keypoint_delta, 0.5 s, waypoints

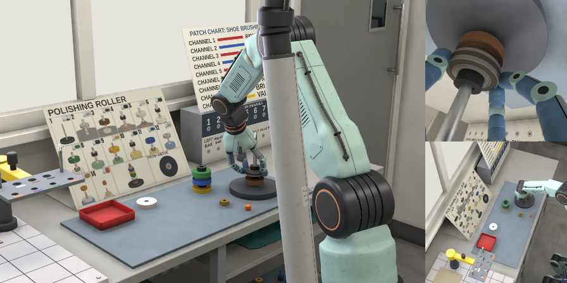R 99 580 1621, 22 91 36, -86 0 51, 37, tips 0 -59 151, 8 6 148, -9 6 148. Base. Camera 1457, 0 29 96, 100 0 0

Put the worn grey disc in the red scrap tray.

R501483499487500508512499492t500513500i498495497m504491496 B500500500
